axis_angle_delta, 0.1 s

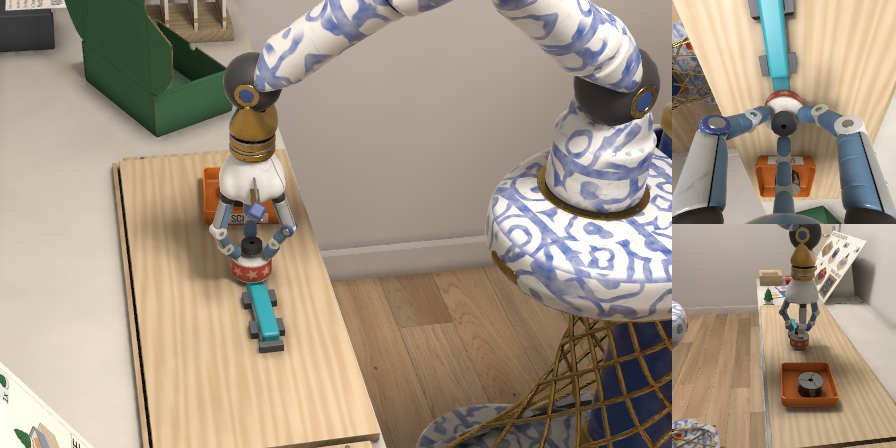R 532 -134 77, 0 0 -100, 64 -76 0, 38, tips 0 -27 147, 23 13 147, -23 14 147. Base. Camera 1024 992 1019, -39 -70 -59, -89 45 5

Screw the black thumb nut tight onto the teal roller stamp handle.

position: 0.0 0.0 0.1; rotation: 0.00 0.00 1.00 30.9; gripper: 3.8; thumb: 0.0 0.0 0.0; index: 0.0 0.0 0.0; middle: -0.1 -0.1 0.0
base: 0.0 0.0 0.0
